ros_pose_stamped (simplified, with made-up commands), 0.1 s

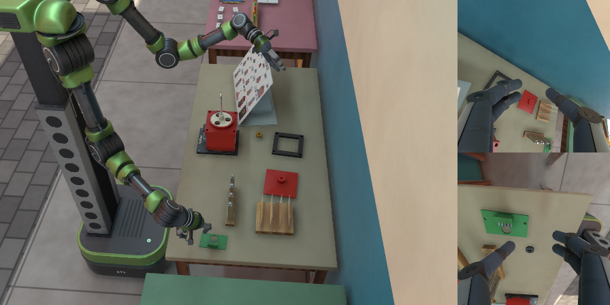R 466 -430 80, 1 25 -97, -99 -16 -5, 59, tips 0 -39 145, 12 38 147, -12 37 146. L 760 161 432, 67 -29 -68, 21 -80 56, 38, tips 0 28 146, 12 -27 146, -12 -27 146. Base. Camera 671 -1342 1538, -5 67 -74, 100 8 0
right_pose: {position: {x: 0.4662, y: -0.4299, z: 0.0804}, orientation: {x: -0.758, y: 0.640, z: 0.075, w: 0.098}}
right_gripper: {position: 0.0592}
right_thumb: {thumb_x: 0.0000, thumb_y: -0.0387, thumb_z: 0.1453}
right_index: {index_x: 0.0115, index_y: 0.0379, index_z: 0.1467}
right_middle: {middle_x: -0.0115, middle_y: 0.0372, middle_z: 0.1463}
left_pose: {position: {x: 0.7602, y: 0.1610, z: 0.4317}, orientation: {x: 0.893, y: 0.206, z: 0.323, w: 0.238}}
left_gripper: {position: 0.0378}
left_thumb: {thumb_x: 0.0000, thumb_y: 0.0279, thumb_z: 0.1456}
left_index: {index_x: 0.0115, index_y: -0.0266, index_z: 0.1461}
left_middle: {middle_x: -0.0115, middle_y: -0.0274, middle_z: 0.1465}
base: {forward: 0.0000, left: 0.0000, turn_left: 0.000}

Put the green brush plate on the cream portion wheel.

right_pose: {position: {x: 0.4656, y: -0.4284, z: 0.0814}, orientation: {x: -0.759, y: 0.640, z: 0.074, w: 0.097}}
right_gripper: {position: 0.0591}
right_thumb: {thumb_x: 0.0000, thumb_y: -0.0382, thumb_z: 0.1454}
right_index: {index_x: 0.0115, index_y: 0.0382, index_z: 0.1467}
right_middle: {middle_x: -0.0115, middle_y: 0.0369, middle_z: 0.1463}
left_pose: {position: {x: 0.7595, y: 0.1630, z: 0.4317}, orientation: {x: 0.892, y: 0.206, z: 0.323, w: 0.240}}
left_gripper: {position: 0.0382}
left_thumb: {thumb_x: 0.0000, thumb_y: 0.0282, thumb_z: 0.1457}
left_index: {index_x: 0.0115, index_y: -0.0267, index_z: 0.1461}
left_middle: {middle_x: -0.0115, middle_y: -0.0276, middle_z: 0.1464}
base: {forward: 0.0044, left: -0.0177, turn_left: 0.001}
